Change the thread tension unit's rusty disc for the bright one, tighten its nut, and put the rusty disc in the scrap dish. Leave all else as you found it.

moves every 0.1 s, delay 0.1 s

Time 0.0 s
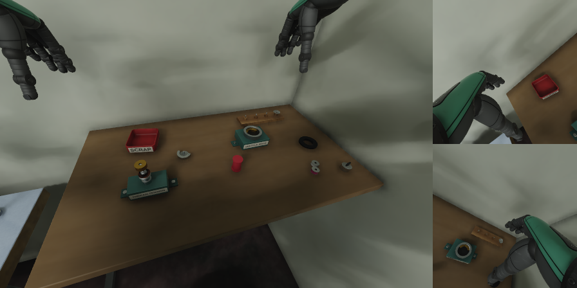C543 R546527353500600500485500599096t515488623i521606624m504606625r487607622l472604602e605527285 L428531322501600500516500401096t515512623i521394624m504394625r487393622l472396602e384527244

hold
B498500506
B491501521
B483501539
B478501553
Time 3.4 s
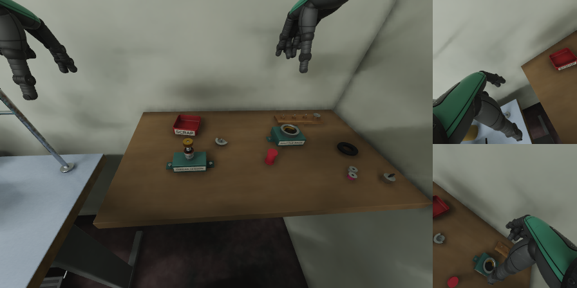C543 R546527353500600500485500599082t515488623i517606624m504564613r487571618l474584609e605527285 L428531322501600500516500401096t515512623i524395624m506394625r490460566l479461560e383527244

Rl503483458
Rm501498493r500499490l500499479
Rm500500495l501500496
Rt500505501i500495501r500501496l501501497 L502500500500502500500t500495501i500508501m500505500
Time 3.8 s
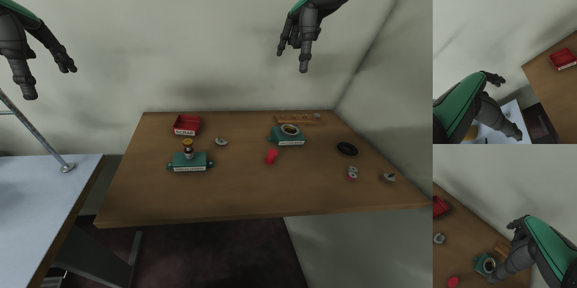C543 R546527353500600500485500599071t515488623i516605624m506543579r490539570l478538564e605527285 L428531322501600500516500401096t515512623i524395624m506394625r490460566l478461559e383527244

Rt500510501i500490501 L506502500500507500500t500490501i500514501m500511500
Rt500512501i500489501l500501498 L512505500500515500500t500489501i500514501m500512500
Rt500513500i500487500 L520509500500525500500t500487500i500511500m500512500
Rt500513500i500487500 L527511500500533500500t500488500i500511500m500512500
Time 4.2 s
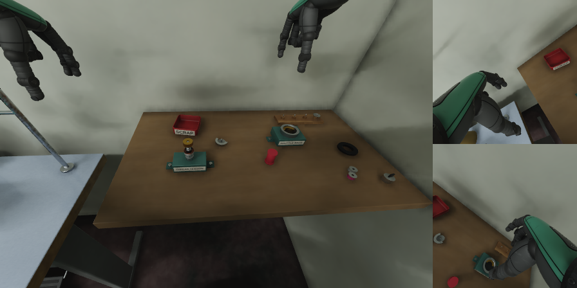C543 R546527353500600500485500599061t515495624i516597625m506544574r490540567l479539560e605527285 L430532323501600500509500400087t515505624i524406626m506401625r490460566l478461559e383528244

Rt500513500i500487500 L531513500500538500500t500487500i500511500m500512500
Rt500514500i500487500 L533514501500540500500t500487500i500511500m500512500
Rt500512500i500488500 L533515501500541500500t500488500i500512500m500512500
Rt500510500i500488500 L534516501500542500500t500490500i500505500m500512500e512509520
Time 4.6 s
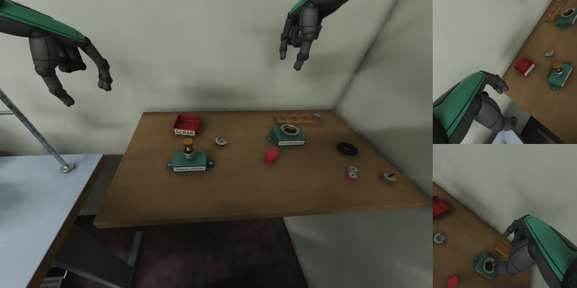C543 R546527353501600500485500599034t515513624i516580625m506544574r490540566l479539560e605527285 L443537323500600500455500411054t515488624i524421626m506418625r490460566l478461559e385532247

Rt500509500i500496500 L534516501500542499500t500492500i500506500m500505500e514508521
Rt500502500i499496500 L534516500500541499500t500498500m500505500e519510526
Rt500503500 L534516500500541500500t500497500e524511529
Ri500497500 L534517500500542500500t500497499i500503499m500504499r500500499e529511531
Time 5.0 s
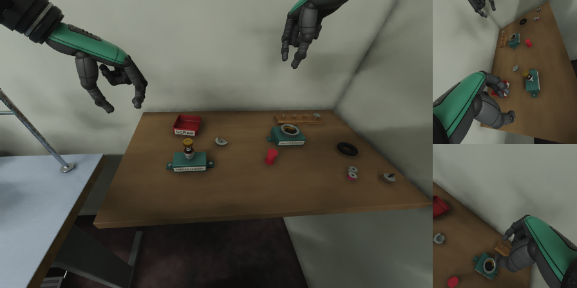C543 R546527353501600500485500599019t515523624i516571625m506544574r490540566l479539560e605527285 L458544323500600500412500453035t515478624i524429626m506428625r490460566l478461559e391536257

Rt500509498i501491498m500500498r500500498l500500498 L534517501500542500500t500499500i500500499m500501500r500500499e533507531
Rt500501500i500499500m500500501r501500500l501500500 L533518501500541500500t500499500r500499500
Rm500500501 L533518500500541500500i500499500r500500501
Rt500497501m500500501r500500501l500500501 L533517500500540500500
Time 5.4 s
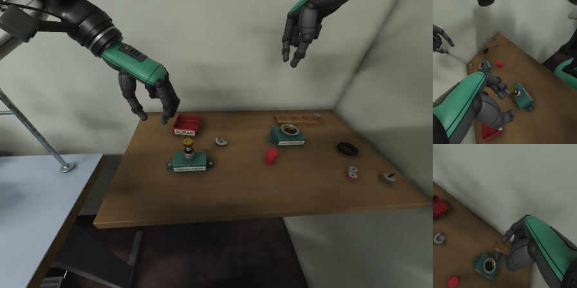C543 R546527353501600500485500599010t515528623i516564624m506544573r490540565l479539559e605527285 L472551324500600500401500511031t515477624i524430625m506431625r490460566l478461559e405539270

L531516500500538500500i500500501
L525513500501531500500e537495517
L517510500501521500500e523490510
L509504500501512500500e511489505
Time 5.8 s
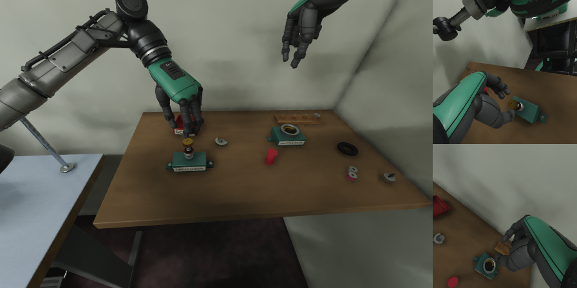C543 R546527353501600500485500599015t515525624i515568625m506544574r490540566l478539560e605527285 L484558324500600500420500560031t515476624i524430626m506431625r490460567l478461559e422539280

L503502499500505500500
hold
hold
hold
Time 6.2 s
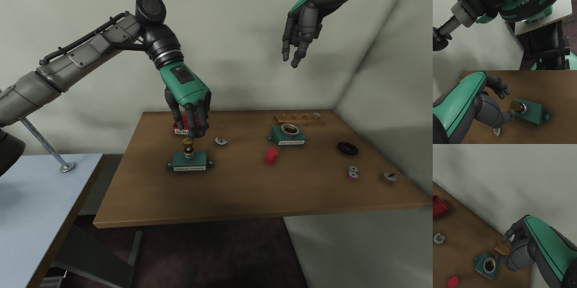C543 R546527353501600500485500599015t515525624i515568625m506544574r490540566l478539560e605527285 L487559324500600500427500569031t515476624i524430626m506430625r490460567l478461559e425536281

L499505500
L499511500
L499515500
L499515500
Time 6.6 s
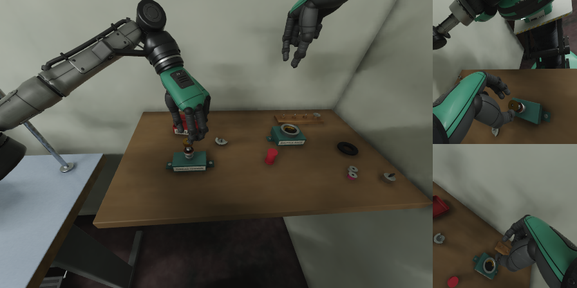C543 R546527353500600500485500599015t515525624i515568625m506544574r490540566l478539560e605527285 L486562324500600500427500569031t515476624i524430626m506431625r490460567l478461559e425538281

L500514499
L500511499
L500506500
hold
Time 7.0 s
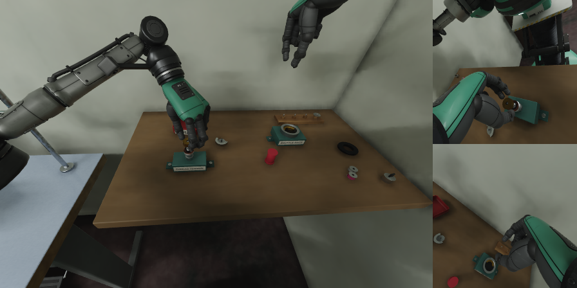C543 R546527353500600500485500599015t515525624i515568625m506544574r490540566l478539560e605527285 L486568324500600500427500569031t515476624i524430626m506431625r490460567l478461559e424541281

hold
L500499499
hold
Lt500498500i500504500m500503500
Lt500495500i500506500m500505500
Li500506500
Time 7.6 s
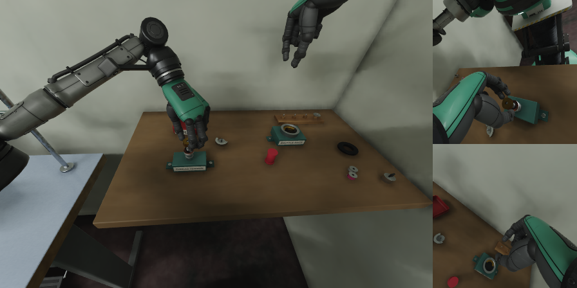C543 R546527353500600500485500599015t515525624i515568625m506544574r490540566l478539560e605527285 L486568324500600500427500569028t515475624i524432626m506432625r490460567l478461559e424541280

L500500500500499500500t500496500i500506500m501505500
Lt500496500i500506500m501505500
Lt500501500i500506500m500505500
L500499499500496500500t500499499i500502499m500501499r500500499
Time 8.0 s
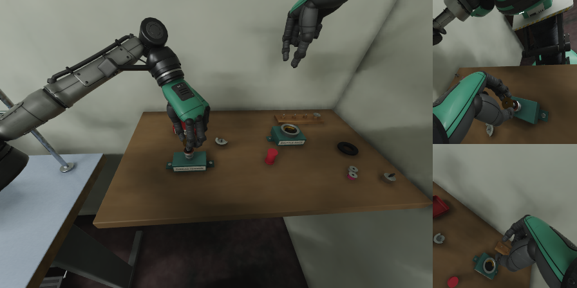C543 R546527353500600500485500599015t515525624i515568625m506544574r490540566l478539560e605527285 L486568324500600500427500568018t515471625i524439626m507437626r490460567l478461559e424541280

L500500500500476500500t501488497i499506498m499505498r500500498l501499499
L499500501501455500500t502477493i498510496m499509496r500500497l501499497e461505481
L499499500501445500500t503471489i497513495m499512494r500500497
L499499499501443499500t503473490m500512494r500500497
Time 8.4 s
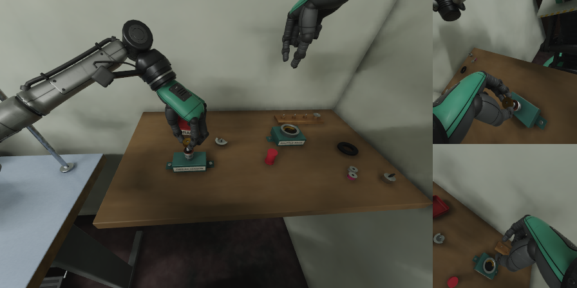C543 R546527353500600500485500599015t515525624i515568625m506544574r490540566l478539560e605527285 L486568324499600500409499541016t515470624i524440626m506439625r490460565l479461558e415543277

L500499500501442499500i497516494m500514494r500500497l500500498
L500499500501442500500r500500497l500500498e471489479
L499499500501443500500r500500497l500500498
L499499499501444499500r500500497l500499498
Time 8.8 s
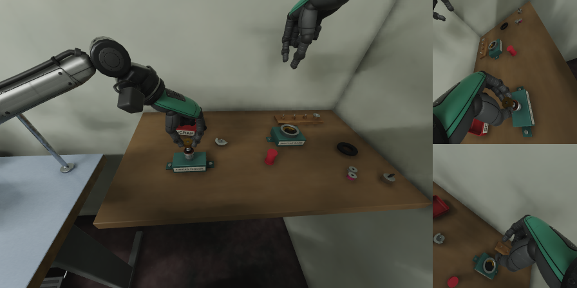C543 R546528353500600500485500599015t515525624i515568625m506544574r490540566l478539560e605527285 L486568324499600500413499451014t515469624i525440626m506439625r490460561l479460555e401542267

L499499499501444499500
L500498500500443500500m499514493r500499498l500499498
L500498500500442500500e526486522
L500498499501442501500
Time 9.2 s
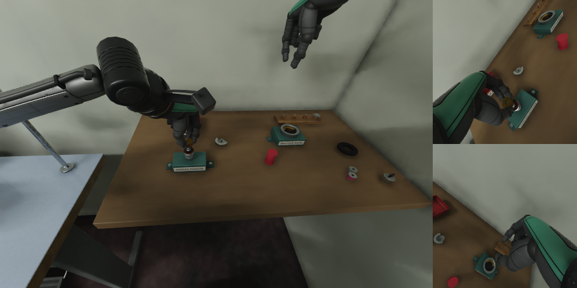C543 R546527353501600500485500599015t515525624i515568625m506544574r490540566l478539560e605527285 L486568324501600499475499403014t514469624i525440626m506439625r490460558l478459553e401537267

L500498499501442501500t505474490r499499499l500499499e543482527
L500498499500442501500e546468523
L500498499500442501500e547455517
L499498499500441501500r500499499e549451511
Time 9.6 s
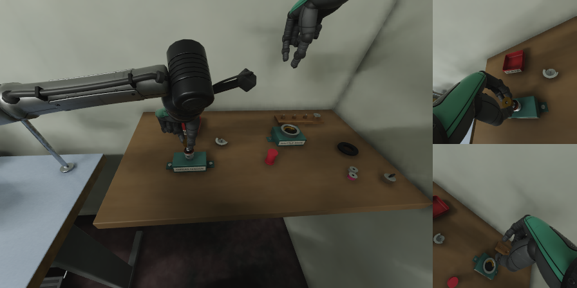C543 R546527353501600500485500599015t515525624i515568625m506544574r490540566l478539560e605527285 L486568324501600500546499411014t515469624i525440626m506439625r490459557l478458552e416529277

L499498499500441501500e550457506
L499498499500442501500e549463502
Re500499500 L499498499500442501500e548469498
L499497499500445500500e542479497
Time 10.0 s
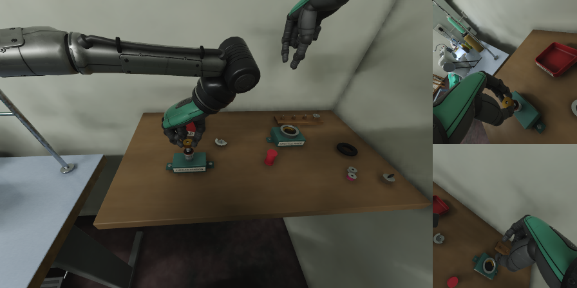C543 R546528353500600500485500599015t515525624i515568625m506544574r490540566l478539560e605527285 L486569324500600500599500486014t517469624i525440626m506440625r490458556l478458551e436512281

L499497500501463500500t502473489m500512495r500499499
hold
hold
hold
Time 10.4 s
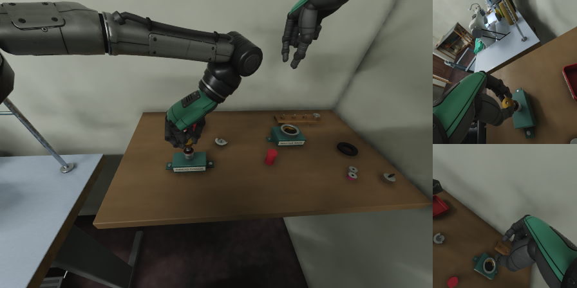C543 R546528353500600500485500599015t515525624i515568625m506544574r490540566l478539560e605527285 L486568324500600500596500529014t516470624i525441626m507440625r490457556l478458551e447507280

L500498500t502477492i497512495m499510495
L500498501t501491498i499505499m500504499
Lt500501500i500499500m500499500
L500498501500505500500t500501500i500499500m500499500
L501498502500525500500t500501500i500498500m500498500e496482492
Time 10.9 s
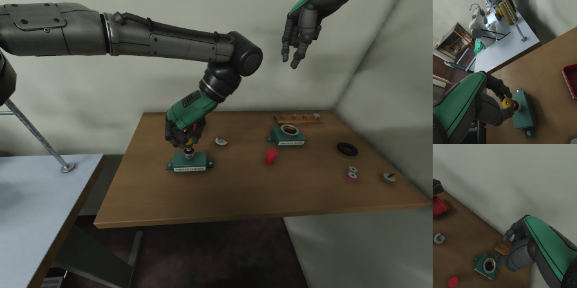C543 R546527353500600500485500599015t515525624i515568625m506544574r490540566l478539560e605527285 L486568325500600500596500529017t515471625i525440626m507439626r490457556l478458551e447507280

L501499501499545500500t501502500i500498500e486474487
L500499500499556500500t500505500i500494500m500496499r500501501l500500501
L500500499499558500500t500506500i499491500m500493499r500502504l501502503
L501499499500558500500t499503500i499493500r500501504l501503504
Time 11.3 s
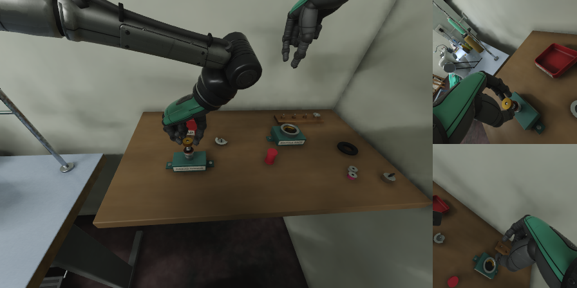C543 R546527353500600500485500599015t515525624i515568625m506544574r490540566l478539560e605527285 L486568325500600500594500465025t516475625i525435626m507434625r490458556l478458552e441499276

L501500498500557500500m500497500r500501507l500501504
L500500498500557500500l500500503e451502483
L500500499499557500500r500501505l500500503
L499500499499557500500r500500502e450514480
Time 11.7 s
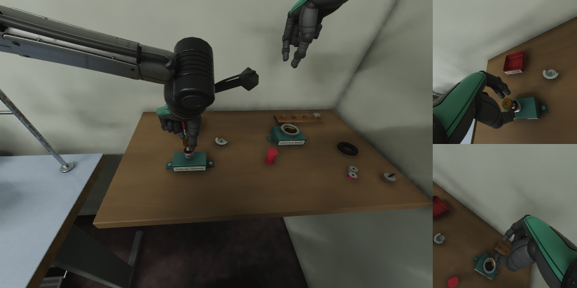C543 R546527353500600500485500599015t515525624i515568625m506544574r490540566l478539560e605527285 L487568324500600500537500407032t515477625i524430626m507430625r490459563l478460556e422498270

L499501499500557500500r500500502l500500502
L499500499500554500500r500500501
L499501500499550500500l501500501e473522489
L499501501499546499500
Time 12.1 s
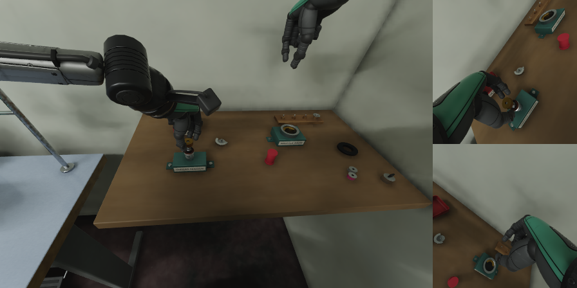C543 R546527353500600500485500599015t515525624i515568625m506544574r490540566l478539560e605527285 L487568324499600500459500409032t515477625i524430626m507430625r490460566l478460559e404505262

L499500501499545499500
L499500500499545499500l500501501e493545510
L499501500499548500500e502551517
L498502500498552500500
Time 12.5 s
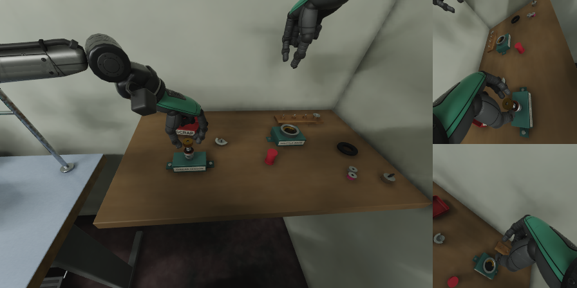C543 R546527353500600500485500599015t515525624i515568625m506544574r490540566l478539560e605527285 L487568324499600501411500454032t515477625i524430626m507430625r490460566l479461559e398518263

L500501500498556500500
L501500500499558500500
L501500500499558500500e544507528
L500500500499556500500e548497526
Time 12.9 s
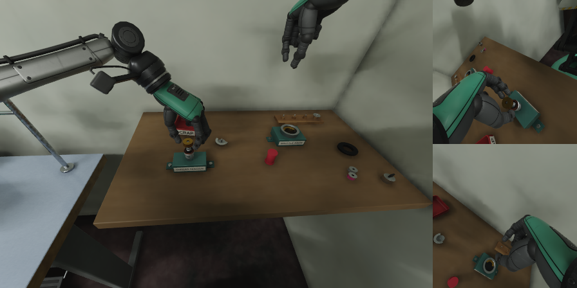C543 R546527353501600500485500599015t515525624i515568625m506544574r490540566l478539560e605527285 L486568324500600500405500531032t515477625i524430626m507430625r490460566l479461560e408531273

L500500500500537500500
L500499499500515501500
L499499499
hold
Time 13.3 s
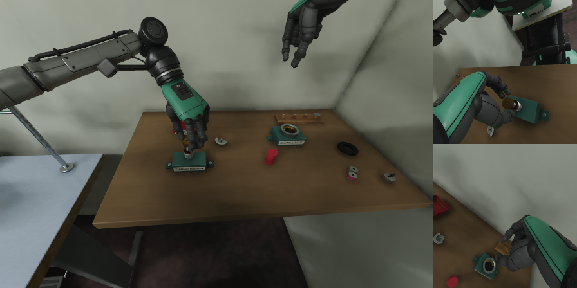C543 R546527353500600500485500599015t515525624i515568625m506544574r490540566l478539560e605526285 L486568324501600500427500569032t515477625i524430626m507430625r490460566l479461560e420530279

Lt500497500i499504500m500502500
Lt500494500i499507500m500505500
hold
Lt500495500i500507500m500505500
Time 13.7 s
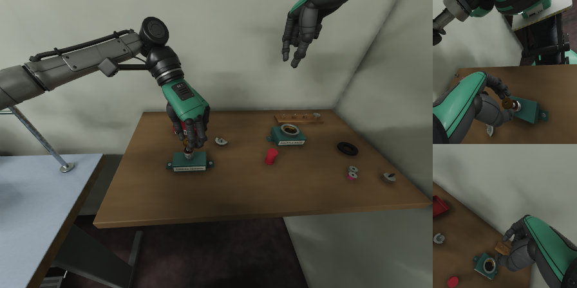C543 R546527353500600500485500599015t515525624i515568625m506544574r490540566l478539560e605526285 L486568324500600500427500568024t515473625i523435626m507433625r490460566l479461560e421530280

L500500500500499500500t500495500i500507500m500505500
Lt500501500i500507500m500505500
L500500500500497500500t500498500i500504499m500501500
L500500500500479500500t501490497i499506497m499503498r500500499l500499499e480498491
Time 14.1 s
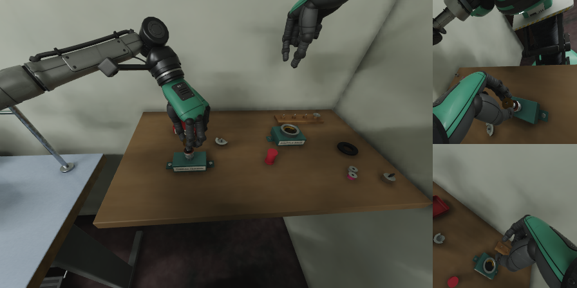C543 R546527353500600500485500599015t515525624i515568625m506544574r490540566l478539560e605527285 L486568324500600500427500568019t515472625i524439627m507437626r490460566l479461560e421530280

L499500500501457500500t502480494i498509496m499506497r500500497l501500497
L499500500501445500500t503475492i498511496m499509496e454494473
L500499500501443499500t503478493i498512496r500500497l501499497
L501499500501445499500r500500497l501499497e467483472
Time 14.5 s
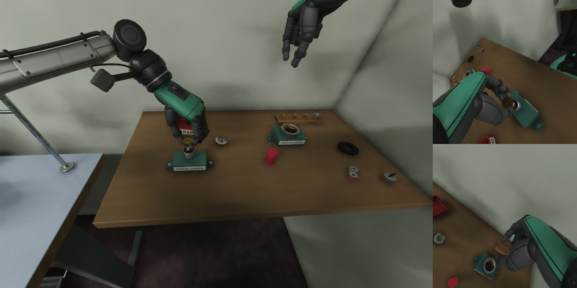C543 R546527353500600500485500599015t515525624i515568625m506544574r490540566l478539560e605526285 L486568324499600500401499513015t514469624i525439626m506438625r490460563l479461557e409528273

L501499500501448499500i497513495m500509496e477472475
L501498500501450499500r500500497l500500498
L500498500501452499500
L500498501501453499500t504479493i497512496r500499497l500500498e505472494
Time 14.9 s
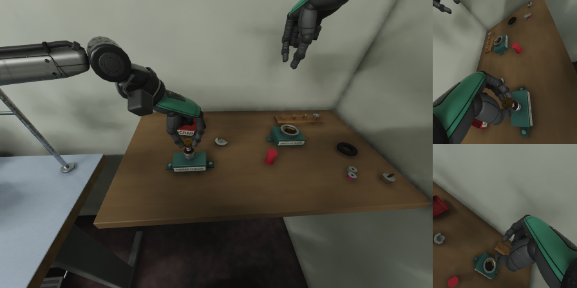C543 R546528353500600500485500599015t515525624i515568625m506544574r490540566l478539560e605527285 L487568324499600500418499443015t514469624i525440626m506438625r490460560l479460554e399519263

L501498501500453499500e514467499
L501498501500452500500
L501498501501449500500r499499498l500499499e532473512
L501498501501445500500
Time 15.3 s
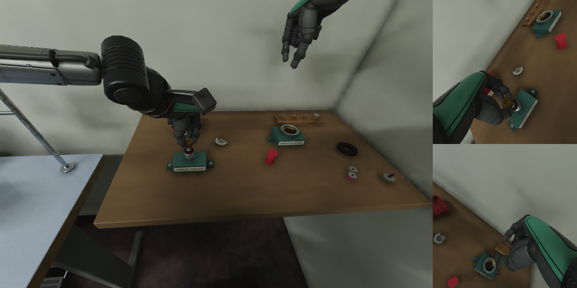C543 R546527353501600500485500599015t515525624i515568625m506544574r490540566l478539560e605527285 L487568324500600499473499404015t514469624i525440626m506438625r490459558l479460553e403507262

L500498501501442500500e546480519
L500497502501441500500t505479492r500499499l500499499
L500498501501441500500e552492519
L500498501500442500500
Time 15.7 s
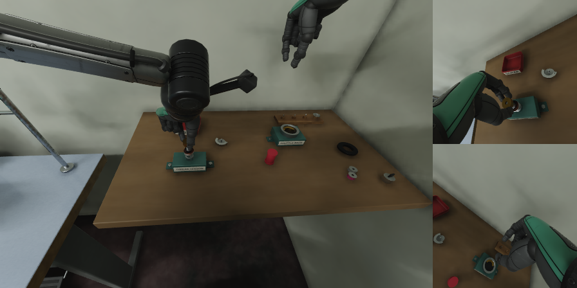C543 R546527353501600500485500599015t515525624i515568625m506544574r490540566l478539560e605527285 L487568324500600500543500410015t514470624i525440626m506438625r490458556l478459552e421499270

L500497501500442500500e548505516
L500498501500441500500
L500498500500441500500e539512511
L500498500500443499500
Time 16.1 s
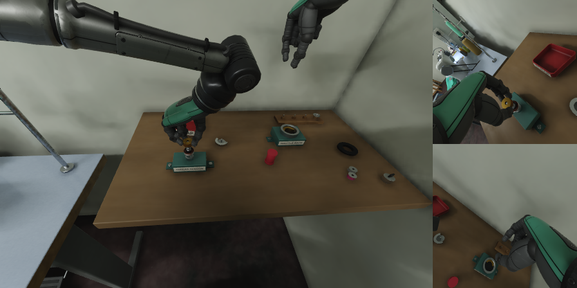C543 R546527353501600500485500599015t515525624i515568625m506544574r490540566l478539560e605527285 L486568325500600501598500481015t514470624i524441626m506438625r490458556l478458551e439501277

L500498500499459499500e516519509
L500498500499481499500
hold
L500498500499499500500
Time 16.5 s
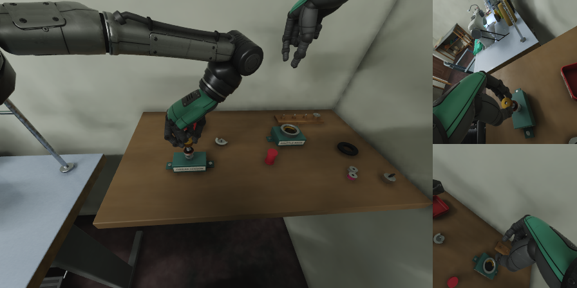C543 R546527353500600500485500599015t515525624i515568625m506544574r490540566l478539560e605527285 L486568325500600501596500528015t514469624i525441626m506438625r490458556l478458551e447507280

L500498500
hold
Lt505481494m500508497r500499500
Lt502491498i499505499m500504499
Lt500501500i500499500m500499500r500501500
L500498500500501499500i500499500r500501500
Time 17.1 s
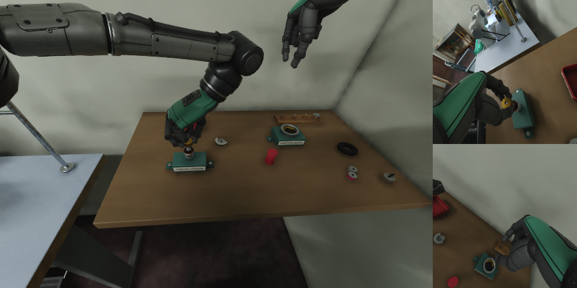C543 R546527353500600500485500599015t515525624i515568625m506544574r490540566l478539560e605527285 L486568325499600500596501529015t514469624i525440626m506438625r490457556l478458551e448507280

L500498500500502499500t500501500i500498500m500498500
L501499499499518499500t501501500i500498500m500498500e495490496
L501500499498539500500t501503500i500496500m500496500
L501500499499553500500t501506500i500491500m500493500r500500503l500502504
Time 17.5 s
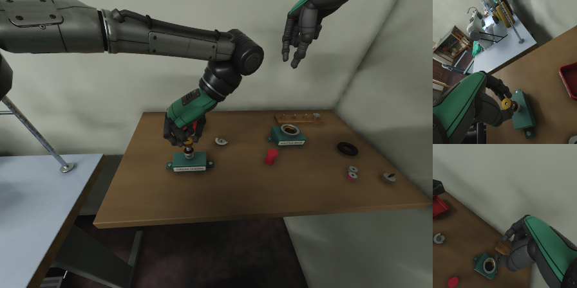C543 R546527353500600500485500599015t515525624i515568625m506544574r490540566l478539560e605527285 L486568325500600501598500519020t514472624i525438626m506435625r490458556l478458551e447505279

L501500499499557500500m500495500r500501504l500501503e466484488
L501499499499558500500t500502500i499495499m500498500r500501507l501502506
L500499499499557500500e456492484
L500500498499557500500t500499500r500501504l500500503
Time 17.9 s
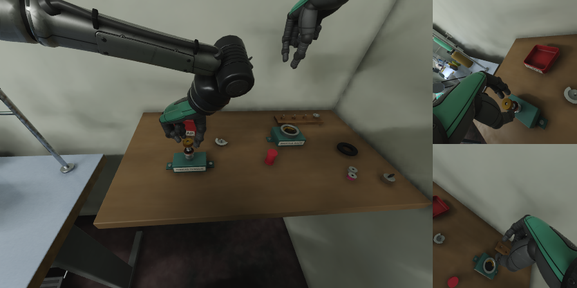C543 R546528353500600500485500599015t515525624i515568625m506544574r490540566l478539560e605527285 L487568325500600500582500443032t515477624i524430626m506429625r490459560l478460555e434499275

L500500499500557500500r500500502l500500502e449506481
L500500499500557500500r500500502l500500502
L499501498499557500500r500500502e452517479
L499501499499555500500
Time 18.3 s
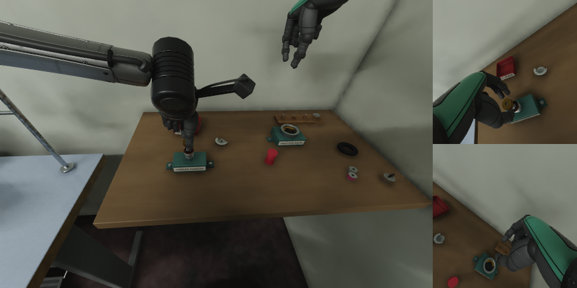C543 R546527353500600500485500599015t515525624i515568625m506544574r490540566l478539560e605527285 L487568324499600500513500401031t515476624i524430625m506430625r490460565l478461559e413501267

L499500500499551499500
L499500500499548499500
L498501501499546499500
L499501501499546499500e493533506
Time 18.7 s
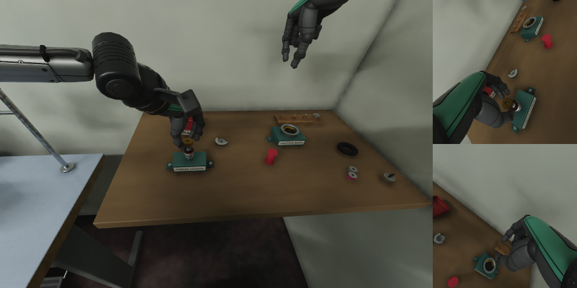C543 R546527353500600500485500599015t515525624i515568625m506544574r490540566l478539560e605527285 L487568324499600500441500419031t515476624i524430625m506430625r490460566l478461559e400510261

L500501500499549500500e501547515
L499501500499552500500
L499501500498555500500
L500499500499557500500
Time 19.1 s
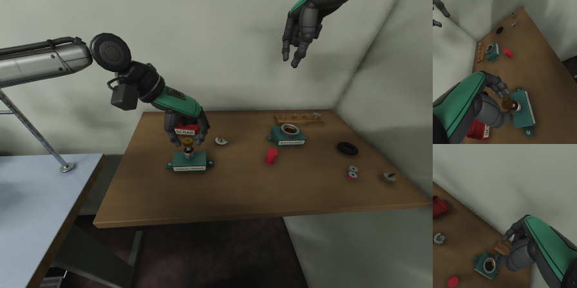C543 R546527353501600500485500599015t515525624i515568625m506544574r490540566l478539560e605527285 L487568324499600500403499476031t515476624i524430625m506430625r490460566l478461559e400526266

L501500499499558500500
L500500500499558500500e549500527
L500500500499542500500
L500499500500519501500
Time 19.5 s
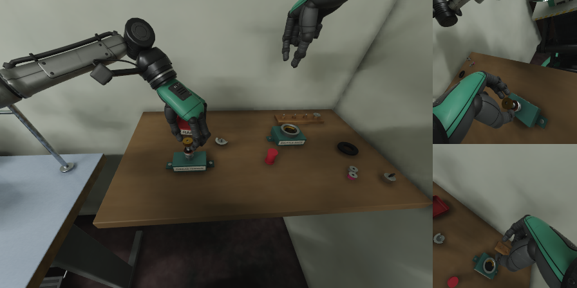C543 R546527353501600500485500599015t515525624i515568625m506544574r490540566l478539560e605526285 L486568324500600500411500546031t515476624i524430625m506430625r490460566l478461559e416531278

L500500499500505501500
hold
hold
L500500500500499501500t500499500m500501500
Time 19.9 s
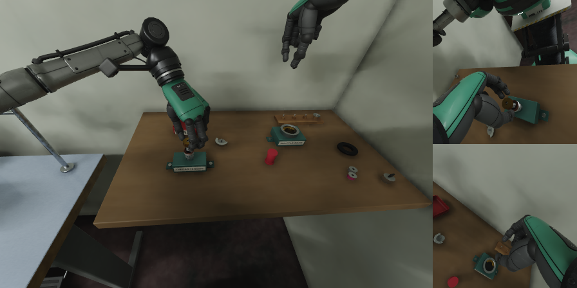C543 R546527353501600500485500599015t515525624i515568625m506544574r490540566l478539560e605527285 L486568324501600500428500569031t515476624i524430625m506430625r490460566l478461559e421531280

Lt500495500i500504500m500505500
L500499500500499500500
L499499500500499500500t500495500i500504500m501505500
Lt500496500i500504500m501505500
